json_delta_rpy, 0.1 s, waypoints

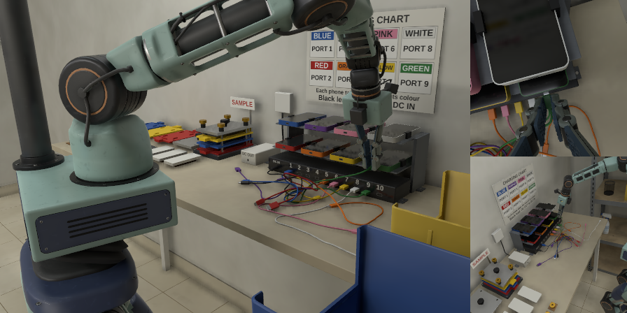R 655 -10 107, 28 10 -95, 25 -97 -2, 11. Base. Camera -117 -689 417, 47 84 -28, 87 -50 -3

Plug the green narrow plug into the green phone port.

{"arm": {"position": {"x": 10.9, "y": 3.0, "z": 0.0}, "rotation": {"roll": -0.1, "pitch": -0.5, "yaw": -0.1}, "grip": 0.00}, "base": {"forward": 0.1, "left": 0.0, "turn_left": 0.0}}
